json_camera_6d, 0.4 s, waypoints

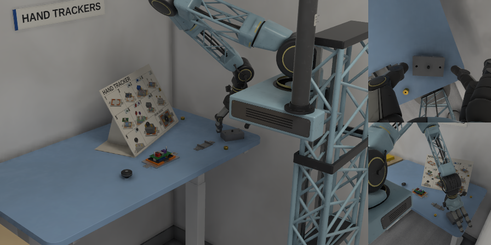R 212 16 2319, -8 82 57, 94 -13 31, 107, tips 0 -66 176, 30 125 157, 0 65 178, -30 124 157. Base. Camera 1791, 0 -93 -38
{"arm": {"position": [0.212, 0.016, 2.319], "rotation": [-0.328, -0.557, 0.763, 0.941, -0.127, 0.312], "gripper": 0.107, "thumb": [0.000, -0.066, 0.176], "index": [0.030, 0.125, 0.157], "middle": [0.000, 0.065, 0.178], "ring": [-0.030, 0.124, 0.157]}, "base": [0.000, 0.000, 0.000]}

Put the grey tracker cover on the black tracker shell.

{"arm": {"position": [0.210, 0.036, 2.325], "rotation": [-0.334, -0.553, 0.764, 0.940, -0.129, 0.317], "gripper": 0.097, "thumb": [0.000, -0.062, 0.176], "index": [0.030, 0.125, 0.157], "middle": [0.000, 0.058, 0.178], "ring": [-0.030, 0.124, 0.157]}, "base": [0.000, 0.000, 0.000]}
